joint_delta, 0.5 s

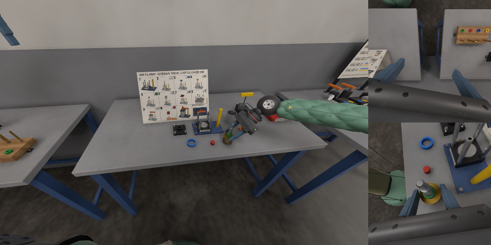R joints 97 64 -106 124 -60 54 -57, 594 -173 58, -15 63 -77, 97 23 0, 47. L joints 12 121 2 100 123 -98 10, 546 655 448, 0 0 -100, 0 100 0, 110. Torso joints 574. Base. Camera 143 10 503, 76 8 -65, 10 -99 0

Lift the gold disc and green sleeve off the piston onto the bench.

R567517553496570583526490 L499501501500500500500500 B500500500
